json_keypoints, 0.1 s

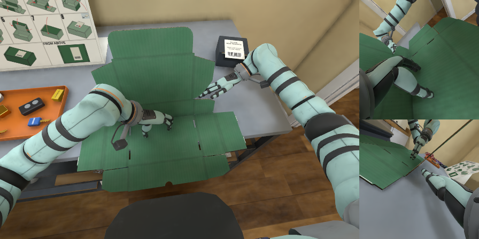R 509 -218 813, -24 23 -94, 1 97 23, 25, tips 46 87 63, 23 121 81, 3 129 85. L 390 17 843, 0 0 -100, -27 96 0, 65, tips 13 -2 106, 18 -77 106, 4 -82 105. Base. Head -8 50. Camera 161 -12 1302, 49 -9 -87, -14 -99 2
{"right": {"points": [537.1, -245.5, 925.8, 508.3, -239.8, 807.3, 508.8, -196.0, 817.8], "thumb": [46.2, 87.1, 62.6], "index": [22.6, 120.7, 81.2], "middle": [3.2, 128.8, 85.2]}, "left": {"points": [390.7, 17.6, 962.6, 378.8, 58.3, 842.6, 401.7, -23.6, 842.6], "thumb": [12.8, -1.6, 105.6], "index": [17.5, -76.9, 105.9], "middle": [3.8, -81.6, 105.3]}, "base": [0.0, 0.0, 0.000], "head": [-0.139, 0.865]}

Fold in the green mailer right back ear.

{"right": {"points": [519.8, -236.0, 938.0, 498.7, -246.6, 818.2, 499.9, -201.7, 822.6], "thumb": [46.9, 87.5, 62.7], "index": [22.1, 120.4, 81.7], "middle": [3.2, 128.8, 85.1]}, "left": {"points": [390.6, 17.3, 947.4, 379.5, 55.5, 827.4, 401.1, -21.5, 827.5], "thumb": [12.9, -3.0, 105.6], "index": [17.5, -77.5, 105.8], "middle": [3.8, -80.3, 105.3]}}
